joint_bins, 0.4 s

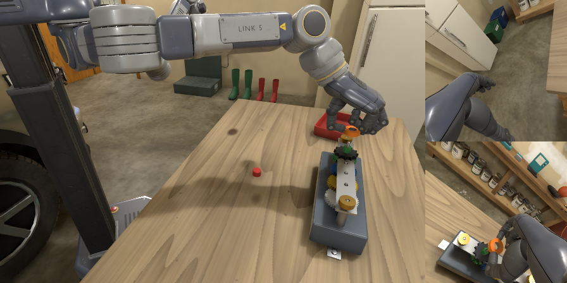R joints 68 99 -96 62 74 -58 44, 579 -575 147, 3 -3 -100, 74 -67 4, 14, tips 18 26 106, 17 66 108, 6 45 63, -10 43 56, -22 41 51. L joints -47 69 51 99 -49 -98 -28, 542 133 186, 0 0 -100, -100 0 0, 96, tips 15 12 123, 21 -106 124, 4 -106 125, -13 -107 122, -28 -104 102. Torso joints 536. Base. Camera 174 -912 429, 25 81 -53, 95 -32 -5

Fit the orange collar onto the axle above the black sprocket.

141 118 114 157 83 157 164 0 128 128 128 128 128 128 128 128 128 128 128 128 128 128 128 128 128 128 128 128 128 128 255 128 128 128 128 128 128 128 128 128 128 128 128 128 128 128 128 128 128 128
